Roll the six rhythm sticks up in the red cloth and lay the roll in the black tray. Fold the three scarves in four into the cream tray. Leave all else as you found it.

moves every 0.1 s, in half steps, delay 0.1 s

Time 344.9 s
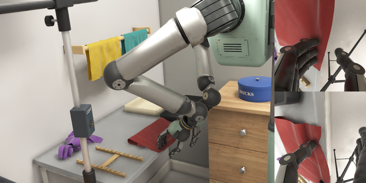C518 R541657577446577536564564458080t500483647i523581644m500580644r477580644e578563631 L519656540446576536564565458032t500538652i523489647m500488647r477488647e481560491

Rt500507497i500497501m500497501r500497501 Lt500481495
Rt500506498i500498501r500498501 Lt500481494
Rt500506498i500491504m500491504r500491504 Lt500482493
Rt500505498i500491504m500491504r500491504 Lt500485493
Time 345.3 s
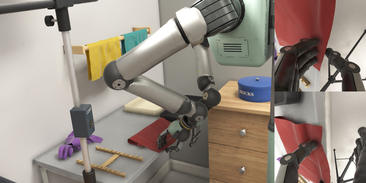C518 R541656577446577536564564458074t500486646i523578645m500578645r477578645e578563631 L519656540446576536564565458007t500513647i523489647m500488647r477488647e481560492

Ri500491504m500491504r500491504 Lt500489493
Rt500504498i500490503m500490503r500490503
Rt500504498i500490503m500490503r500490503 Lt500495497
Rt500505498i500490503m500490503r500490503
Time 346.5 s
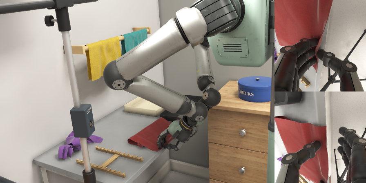C518 R541656577446576536563565458034t500493643i523545653m500544653r477544654e578563631 L519656540446576536564565458000t500502641i523489647m500486648r477488647e481560492

Rt500493504i500490500m500490500r500490500
Rt500491504i500490499m500490499r500490499
Rt500491503i500490499m500490499r500490499
Rt500494501i500490499m500490499r500490499
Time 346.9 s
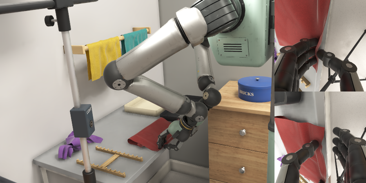C518 R542656577446576536564564458027t500487647i523533653m500532653r477532653e578563631 L519656540446576536564565458000t500502641i523489647m500486648r477488647e481560492

Rt500501498i500490498m500490498r500490498
Rt500505497i500490498m500490498r500490498
Rt500506498i500491498m500491498r500491498
Ri500491498m500491498r500491498
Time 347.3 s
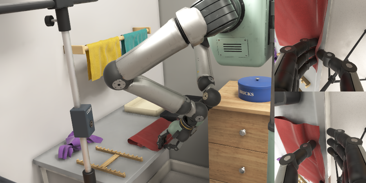C518 R541657577446577536564564458017t500484646i523519651m500519651r477519651e578563631 L519656540446576536564565458000t500502641i523489647m500486648r477488647e481560491

Ri500491497m500491497r500491497
Rt500503499i500491497m500491497r500491497
Rt500504498i500493497m500493497r500493497
Ri500494497m500495497r500495497
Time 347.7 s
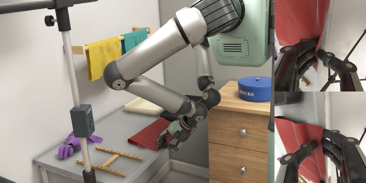C518 R541656577446577536564564458005t500486646i523509648m500509648r477509648e578563631 L519656540446576536564565458000t500502641i523489647m500486648r477488647e481560492

Rt500506497i500495497m500494497r500494497
Rt500508497i500494497m500493497r500492497
Rt500509497i500492496m500491496r500491496
Rt500509497i500492496
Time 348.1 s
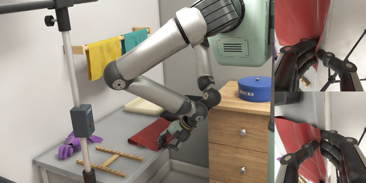C518 R542656577446577536564564458000t500488645i523505645m500505646r477505646e578563631 L519656540446576536564565458000t500502641i523489647m500486648r477488647e481560492

Rt500510497i500492496
Rt500509498
hold
Rt500501499i500505502m500501500r500503501 Lt500507504
Rt500506497i500502501m500498499r500500501 Lt500504504i500506499r500506499
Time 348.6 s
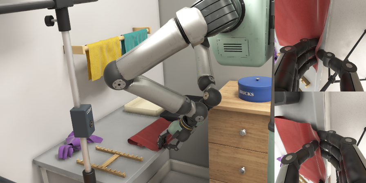C518 R542656577446577535564564457000t500489645i523502644m500506646r477503645e578563631 L519656540446576536564565458000t500503641i523489647m500486648r477488647e481560491

R499502502m500497499 L501500498t500502503r500507499
R502502501r500499500 L502500497t500499502i500507499
R503500500 Lt500497501i500507499r500507499
Lt500496500i500502499r500502499
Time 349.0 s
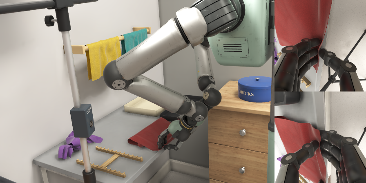C518 R542656577446577536564564458000t500489645i523504645m500506646r477504646e577563631 L519655540446576536564565458000t500505645i523491648m500488648r477490648e481560491

Lt500495498i500505498m500506498r500506498
Lt500490494i500509496m500510496r500510496
Lt500485491i500512495m500513495r500513495
hold
L502504497498502499500
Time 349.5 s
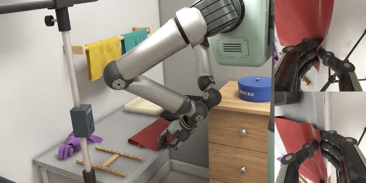C518 R542656577446577536564564458000t500489645i523504645m500506646r477504646e578563631 L519655540446576536564565459000t500503644i523493647m500488648r477492647e481560492

hold
hold
hold
R501492498498500499500 L503496500497500498500
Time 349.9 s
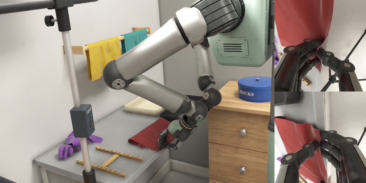C518 R542656577446577536564564458000t500489645i523504645m500506646r477504646e578563631 L519655540446576536563565458000t500503644i523495646m500488648r477494647e481560492

R500480497498500496500 L498486503498500496500
R496466499498500496500 L491472509498500496500
R492458501498500496500t500506497i500499500r500498499 L490460515496502495500
R486456502495500494500t500507497m500495498 L487458515494502491500
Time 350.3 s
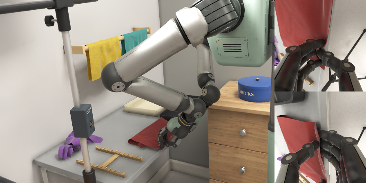C518 R541652576448578535565562457000t500490644i523504645m500506647r477504646e584565634 L518652541448578535565563457000t500502644i523501643m500487648r477502643e480561485

R484458506492500490500t500508497i500498500r500498499 L482460515494500488500i500501500
R483462510492500490500t500508497m500494498 L482464512494500488500
R482464512493498493500r500498499 L482466512494500491500
R479466512495498494500t500509496i500498499m500492497 L481468513495500494500e585564428
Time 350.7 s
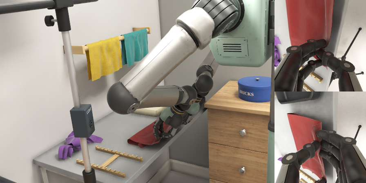C518 R538643578455584530570554453000t500492644i523502645m500508647r477502645e614579633 L514643545455584530570554453000t500502644i523502643m500487648r477503643e494576452

R476468517495500494500r500498499 L478468514496500492500e595564449
R476470517494502491500t500510495i500498499m500491496e569566412 L476468517496500492500e604566471
R473468518494502491500t500511495i500498499r500498499e549566393 L475468519494500491500
R469466523492500490500t500512494m500490496r500497499e524564372 L468468521492500490500
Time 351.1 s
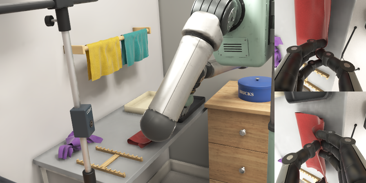C518 R533637581462589525574546451000t500492644i523501644m500508647r477501644e630594613 L509636548462589526574546451000t500502644i523502643m500487648r477503643e519592445

R466470527492500487500i500498499e495556369 L465472519489500488500
R466474527492502484500t500513493r500497499e464538389 L462474522489500488500
R463476528492502484500m500489496e443524414 L464478523490500486500
R463478528490500486500 L463480525490500486500
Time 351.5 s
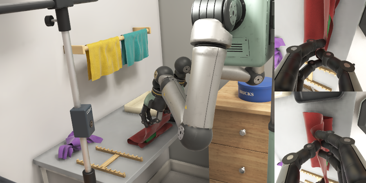C518 R527632585470593519578536449000t500493644i523499643m500508647r477500644e628602590 L503631552470593520577536448000t500502644i523501644m500487648r477503643e537601455

R464480526492500487500t500512494 L463482525489500488500
R463484525494500488500 L463484525491498489500
R461490524494500488500 L463490525492498490500
R461494524494502488500i500499500m500488495 L460494526492500490500
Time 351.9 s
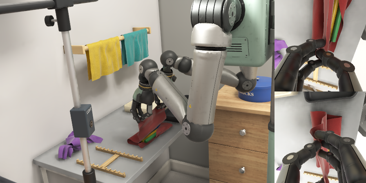C518 R519628591480597513581524447000t500493643i523499643m500509647r477500644e613604578 L495628557480597513581524446000t500502644i523501644m500487648r477503643e541604474

R460496526494502491500 L460498526492500490500
R462500527494500491500t500512494 L463500525494500491500
R464502523494500491500 L463502525494500491500
R464504523494500491500 L463504525494500491500
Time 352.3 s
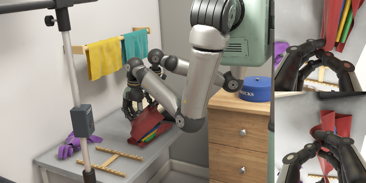C518 R510628597489599508582514445000t500493643i523498643m500509647r477500644e599602577 L486628563488599508582514445000t500502644i523501644m500487648r477503643e537602487

R464508523496500492500 L464508526494500491500
R464512523496500495500 L466514525495500494500
R465516522496500495500 L467518523498500496500
R466520520498500496500 L468520521500500497500
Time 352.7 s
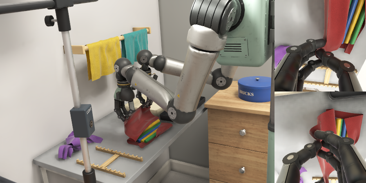C518 R500630603495600503583506445000t500494643i523498643m500509647r477499644e585597579 L476631570496600502583505445000t500502643i523501644m500487648r477503643e531597500

R466524520500500497500 L468522521498500496500
R469526523497500498500 L468524521497500498500
R471524521497500498500 L469526520498500499500
R470526518500500497500 L472526519500500497500
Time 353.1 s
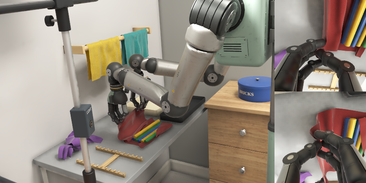C518 R493636608499600501583502445000t500494643i523498643m500509647r477498644e578592582 L469636575499600500583501445000t500502643i523501644m500487648r477503643e526593506

R473528518500500497500 L473528518500502497500
R473530518 L473530518
R473530518 L473532518
R474532516 L476532517
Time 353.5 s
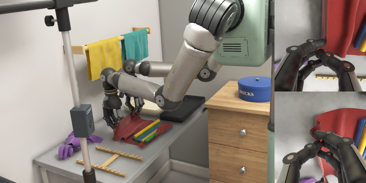C518 R486643613501600500583500445000t500494643i523498643m500509647r477498644e571588586 L463643579500600500583499444000t500502643i523501644m500487648r477503643e522588512

R479528512 L481528513
R484520508 L486520510
R492512504 L491510506
hold
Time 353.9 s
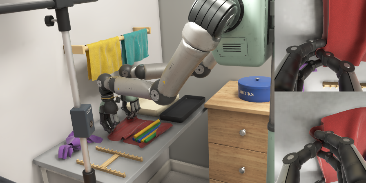C518 R482649615501600500583499444000t500494643i523498643m500509647r477498643e568584588 L458649582500600500583500444000t500502643i523501644m500487648r477503643e519586514

R503498500 L501498498
hold
hold
R499500502500498503500 L497498500500498503500
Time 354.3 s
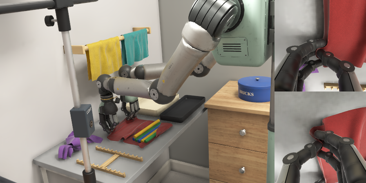C518 R482649615500600500583500444000t500494643i523498643m500509647r477498643e568584588 L458649582500600500583500444000t500502643i523501644m500487648r477503643e519585515

R498500503502498504500 L495500504502498504500
R494502505504500508500 L490502508504500508500
R489502509508502513500 L488502511506502512500
R488502511510500514500 L485502511508500513500
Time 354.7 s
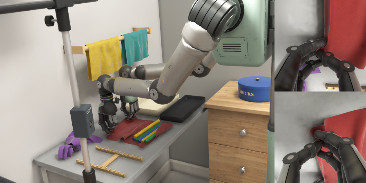C518 R480650616497600502584504445000t500494643i523498643m500509647r477498643e568585589 L456650583497600502583504445000t500502643i523501644m500487648r477503643e518585515

R486502512508500513500e507500517 L484502513511500512500
R486504512508500513500 L484502513510500514500
R484504513508500513500 L481504513510500514500
R484504513508500513500 L481504513510500514500
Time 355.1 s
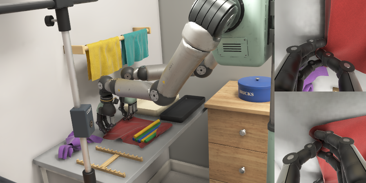C518 R476651620486599509582517446000t500494643i523498643m500509647r477498643e571586592 L452651587486599509582517445000t500502643i523501644m500487648r477503643e519586513

R484502513508500513500m500487495 L482502512508500513500
R483502510508500513500 L483502510506500512500
R487500508508500510500t500512494 L487500508506500509500
R494500505 L492500504505500506500
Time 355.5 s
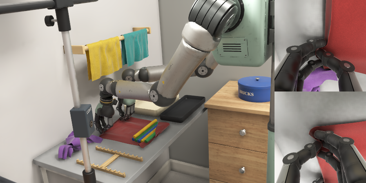C518 R472652622477596515580527447000t500494643i523498643m500509648r477498643e573587593 L447652590477596515580527446000t500502643i523501644m500487648r477503643e519587512

hold
hold
hold
hold
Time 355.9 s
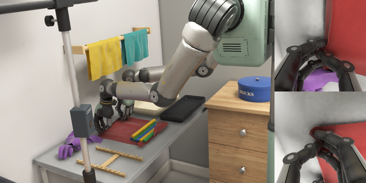C518 R471652623476596516580529448000t500494643i523498643m500509648r477498643e573586594 L446652590476596516579529447000t500502643i523501644m500487648r477503643e519587512

hold
Rt500509495i500502500m500489496r500501500 Lt500491495i500499500m500512496r500498501
Rt500499498i500510502m500498497r500510502 Lt500503498i500490501m500504497r500489502
Rt500488501i500519503m500508499r500519503 Lt500516501i500481503m500495499r500484503
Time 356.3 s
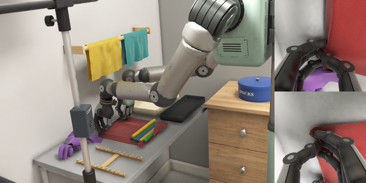C518 R471652623476596516580529448000t500494643i523498643m500509648r477498643e573586594 L447652590476596516579529447000t500502643i523501644m500487648r477503643e519587512

Rt500484502i500520503m500512499r500520503 Lt500520502i500480503m500492499r500479503
Rt500484502m500512500r500515502 Lt500519502m500491500
Rt500491501m500507500 Lt500511501m500495500
Ri500503500 Lt500507501
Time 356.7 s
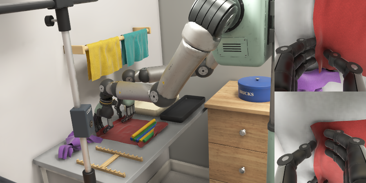C518 R471652623476596516580529448022t500480645i523519647m500520646r477519647e573586594 L446652590475596516579529447021t500519644i523481647m500480647r477481647e519587512

Lt500505501
Lt500505501
Lt500505501
Lt500505501
Lt500505501
Lt500505501
Re496494512
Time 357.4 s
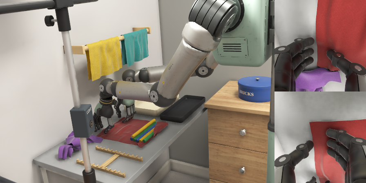C518 R471652623476596516580529448026t500477645i523521646m500521646r477521647e573586594 L446652590475596516579529447025t500522644i523479647m500479647r477479647e519587512

Re495488524
Re493484527
R500498500e491480530
Re488478531 Lt500504502
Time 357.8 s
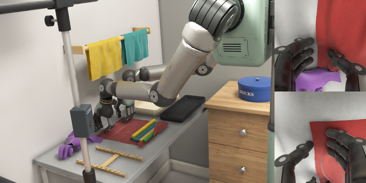C518 R471652623476596516580529448026t500477645i523521646m500521646r477521647e572584599 L446651591475596516579529447026t500523644i523479647m500479647r477479647e519587512

Re488474531
Re486472530
Re485470528
Re483468527
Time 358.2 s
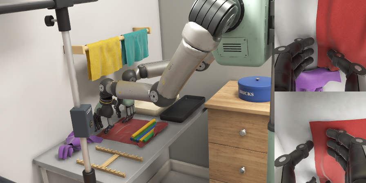C518 R471652623476596516580529448026t500477645i523521646m500521646r477521647e571581604 L446651591475596516579529447026t500523645i523479647m500479647r477479647e519587512

R501496498e482466526
Re480464525
Re478462524
Re478462521
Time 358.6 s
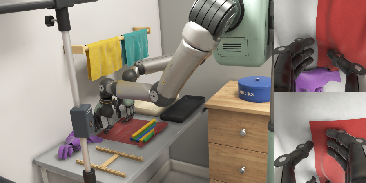C518 R471652623476596516580529447026t500477645i523521646m500521646r477521647e567574610 L446651591476596516579529447026t500523645i523479647m500479647r477479647e519587512

Re478462517
R501498498e478462514
Re479462512
Re480464508
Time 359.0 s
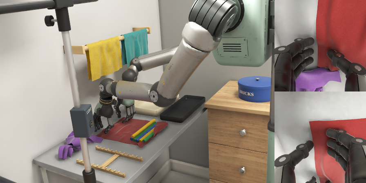C518 R471652623476596516580529447026t500477645i523521646m500521646r477521647e564567614 L446651591476596516579529447026t500523645i523479647m500479647r477479647e519587512

Re475454512
Re477458505
Re475456504
Re477462501
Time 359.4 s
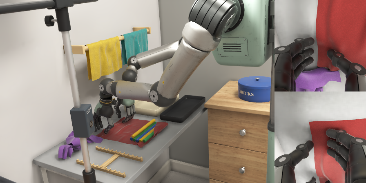C518 R471652623476596516580529447026t500477645i523520646m500521646r477521647e559558617 L446651591476596516579529447026t500523645i523479647m500479647r477479647e519587512

R502498497500500500500e478466499
Re480466498
Re479466495
R501498498500498500500e479468492
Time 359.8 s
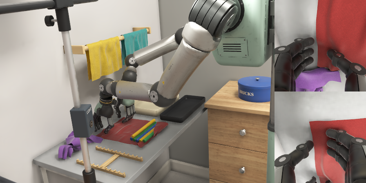C518 R471652623476596516580529447026t500477645i523520646m500521646r477521647e555550618 L446651591476596516579529447026t500523645i523479647m500479647r477479647e519587512

R503494500e482472495 L502500497t500503501
R504486498e488480499 L505492496498500499500
R505476496498500499500 L505480496
R508466496498500496500 L506466495500500497500t500501500
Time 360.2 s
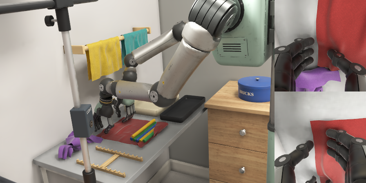C518 R471651623476596516580529447026t500477645i523520646m500521646r477521647e554546618 L447651590476596516580528447027t500524646i523479647m500479647r477479647e519587512

R512460489496500495500 L510460485498500496500t500498499
R520460475496500492500 L516456470495500494500
R528462464494500488500 L525458454494500491500
R534466455492500487500 L530462440496500492500
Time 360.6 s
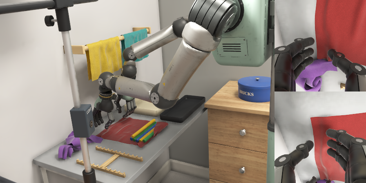C518 R474642619480597513581524447026t500477645i523520646m500521646r477521647e554540622 L449642586480597513581524446027t500524645i523479647m500479647r477479647e520590508

R537470450491500489500 L534464431494500491500t500499500
R540472447492500487500 L535464429494500491500
R540476447494500488500e494484498 L537468430494500491500
R540482447494500491500 L538474429495500494500
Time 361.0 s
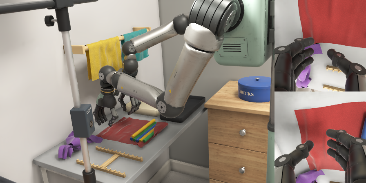C518 R482636608489599507583513445026t500477645i523520646m500521646r477521647e555537624 L457634571486599510582517445026t500523645i523479647m500479647r477479647e526596499

R544488448494500491500 L542478427
R544492445496500492500 L546484427
R542496447496500495500 L547488430498500499500
R542498447496500495500e497492498 L547488430
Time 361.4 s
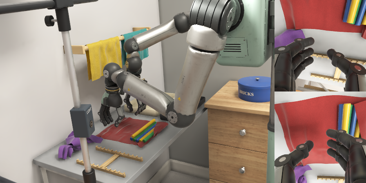C518 R491634597495600504583506445026t500477645i523520646m500521646r477521647e556538625 L466630555488599508582515445026t500523645i523479647m500479647r477479647e535601488

R542500447496500495500e492480497 L548488429
R542498447496500495500e489478495 L548488429
R539500452496500495500e493488495 L543490435
R530498460498500496500e496498495 L534492448
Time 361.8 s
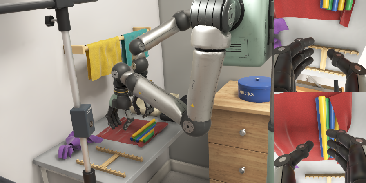C518 R500634585498600501583502445026t500477645i523520646m500521646r477521647e554534624 L476627540488599508582515445026t500523645i523479647m500479647r477479647e545604477

R524500473 L523494465
R511500488498500499500 L510496485
L504498498
hold
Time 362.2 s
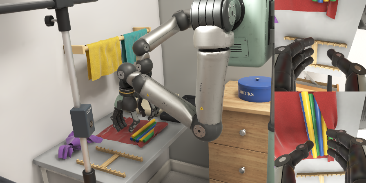C518 R504634580499600500583501445026t500477645i523520646m500521646r477521647e554534624 L480626533488599508582514445026t500523645i523479647m500479647r477479647e549605474

hold
L513510502494500498500
L524524507488500496500
L536538515485498494500
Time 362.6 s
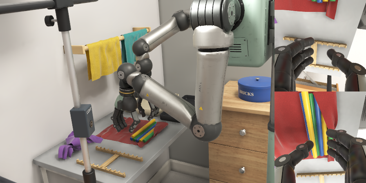C518 R504634580500600500583500445026t500477645i523520646m500521646r477521647e554534624 L481627534489599506582513444026t500523645i523479647m500479647r477479647e548605473

L545548519481498492500
L548554519477498491500
L545554517479498492500
R503498500 L531544512486500495500
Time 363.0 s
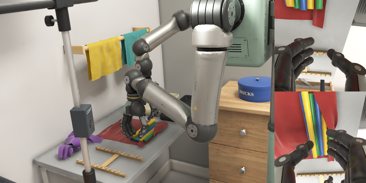C518 R504634580500600500583500445026t500477645i523520646m500521646r477521647e554534624 L490638537494599491583500445026t500523645i523479647m500479647r477479647e544604472

L520534509
L513530506
L509530504
L505522503
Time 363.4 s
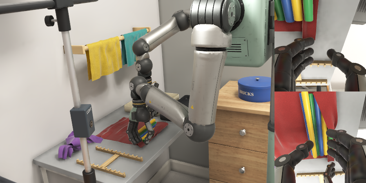C518 R504634580500600500583500445026t500477645i523520646m500521646r477521647e554534624 L494646539496599484583494445026t500523645i523479647m500479647r477479647e543604472

L503516502
L503508502
hold
hold
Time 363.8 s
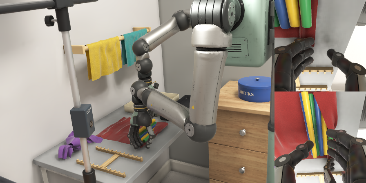C518 R504634580500600500583500445026t500477645i523520646m500521646r477521647e554534624 L495651540497599485583494445026t500523645i523479647m500479647r477479647e543604472

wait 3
L501500498
hold
L503504500
L503506500
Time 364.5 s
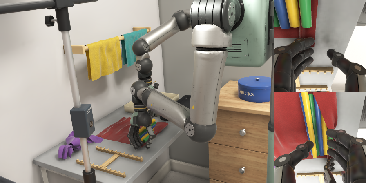C518 R504634580500600500583500445026t500477645i523520646m500521646r477521647e554534624 L495651540497599485583495445026t500523645i523479647m500479647r477479647e544604472

L503504500
L501504498
L507504497
L513504495i500499500
